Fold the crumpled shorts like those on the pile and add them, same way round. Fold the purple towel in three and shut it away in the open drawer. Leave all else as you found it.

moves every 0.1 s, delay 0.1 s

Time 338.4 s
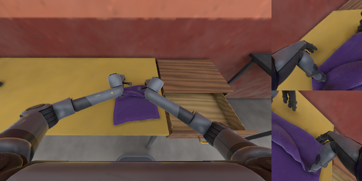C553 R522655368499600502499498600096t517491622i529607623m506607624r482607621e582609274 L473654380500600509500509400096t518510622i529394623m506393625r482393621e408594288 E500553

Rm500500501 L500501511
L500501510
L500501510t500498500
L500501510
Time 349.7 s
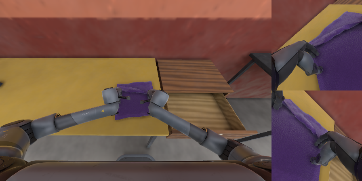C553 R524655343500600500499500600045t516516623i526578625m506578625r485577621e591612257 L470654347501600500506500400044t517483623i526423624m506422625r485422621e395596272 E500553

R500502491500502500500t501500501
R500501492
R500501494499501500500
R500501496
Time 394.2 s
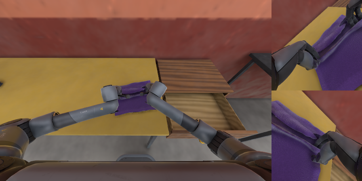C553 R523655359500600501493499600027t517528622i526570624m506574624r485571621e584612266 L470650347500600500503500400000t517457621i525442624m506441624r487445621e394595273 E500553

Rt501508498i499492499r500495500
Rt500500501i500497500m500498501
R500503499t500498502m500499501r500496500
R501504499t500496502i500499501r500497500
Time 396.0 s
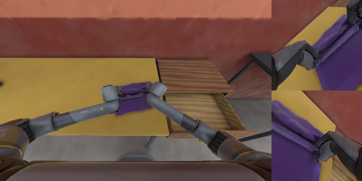C553 R523655359500600502493498600003t518542620i525560623m506563623r486561621e584612265 L470650347500600500503500400000t517457621i525442624m506441624r487445621e394595273 E500553

hold
Rt502518492i499487495m500493498r500498500
Rm500492498
hold
hold
Rr500499500
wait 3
Ri499486495
hold
hold
Rt502519491 L500500500500499500500t503480491i499514494
Rm500492497 L500501500500498500500t503484493i499512495m500505498
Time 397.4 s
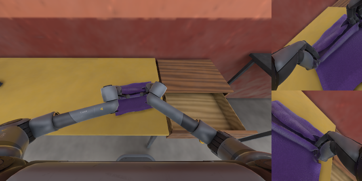C553 R523655359500600502493498600002t518542620i525560624m506563624r486558621e584612265 L470650347500600500503500400000t517457621i525442624m506441624r487445621e394595273 E500553

L501501501500498500500t502489496i499509497m500504499r500499500
L501501501500498500500t501501500i500502499m500501500r500496500
L501501501500498500500t500511502i500496500m500497500r499492500
L500501500500498500500i500498500m500498500r500495500
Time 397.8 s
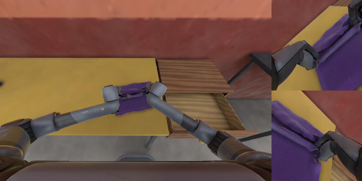C553 R523655359500600502493498600002t518542620i525560624m506563624r486558621e584612265 L470650347500600500506500400001t517459622i525441624m506441624r487443621e395595273 E500553

L500501500500498500500t500514502i501493501m500494501r499493500
L501501501500498500500t500505501i500497501m500497501r500497500
L501501501500498500500t500506500i501494500m500494500r499494500
L500501501500498500500t500501500i500499500m500499500r500498500
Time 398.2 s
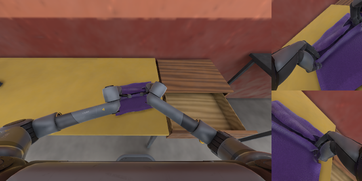C553 R523655359500600502493498600002t518542620i525560624m506563624r486558621e584612265 L470651348500600500509500400019t517471624i525436625m506436625r486436621e396596273 E500553

L500502500t500505500i500495500m500495500r500495500
L500501500500499500500t500502500i500498500m500498500r500498500
L500501500500499500500t500506500i501494500m500494500r499494500
Lt500501500i500499500m500499500r500499500
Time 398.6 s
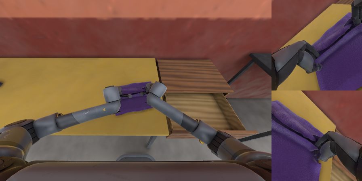C553 R523655359500600502493498600002t518542620i525560624m506563624r486558621e584612265 L470651347500600500511500401027t517475624i525432625m506432625r485431621e396597273 E500553

L500502501500499500500t500506500i501494500m500494500r499495500
Lt500501500i500499500m500499500r500499500
L501502500t500506500i501494500m500494500r499494500
L501502500
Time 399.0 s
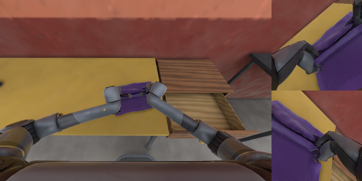C553 R523655359500600502493498600002t518542620i525560624m506563624r486558621e584612265 L470651348500600500512500401035t517479624i526427625m506427625r485427621e397597273 E500553

L500503500
L500504500
L500505500
L501506501
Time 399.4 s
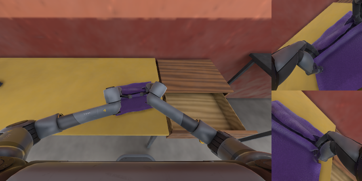C553 R523655359500600502493498600002t518542620i525560624m506563624r486558621e584612265 L470653347500600500512500401043t517483624i526423625m506423625r485423621e397598273 E500553

hold
hold
L500500500
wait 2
L500500502500499500500
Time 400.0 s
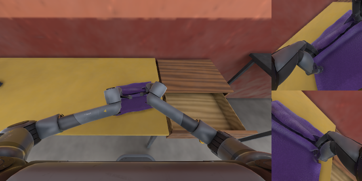C553 R523655359500600502493498600002t518542620i525560624m506563624r486558621e584612265 L470654347500600500512500401043t517483624i526423625m506423625r485423621e397598273 E500553

L499501503500498500500
L499501504
L499501504500499500500
L500500503500499500500
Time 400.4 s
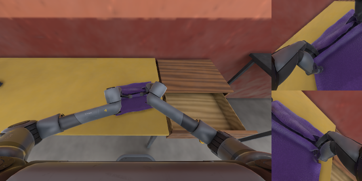C553 R523655359500600502493498600002t518542620i525560624m506563624r486558621e584612265 L470654349500600500514500401043t517483624i526423625m506423625r485423621e398598273 E500553

L500500502
hold
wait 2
L500501500
L500503500
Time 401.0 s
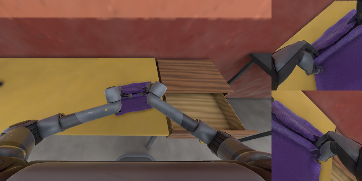C553 R523655359500600502493498600002t518542620i525560624m506563624r486558621e584612265 L470654349500600500515500401043t517483624i526423625m506423625r485423621e398599273 E500553

L500504500
L500504500
L500503500
L501503501
